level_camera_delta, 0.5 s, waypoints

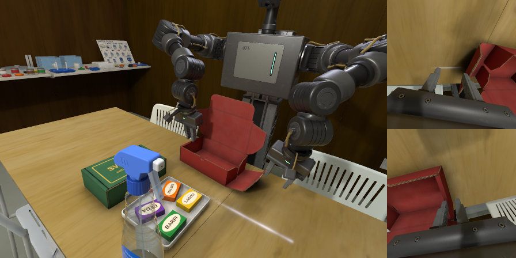R 16 376 738, 17 97 19, -75 0 66, 18. L 287 379 499, 0 94 34, -75 -23 63, 52. Base. Camera 457, 3 42 91, 100 -7 0

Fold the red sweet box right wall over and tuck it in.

R499510500501500500501 L419472570507499506501 B500500500
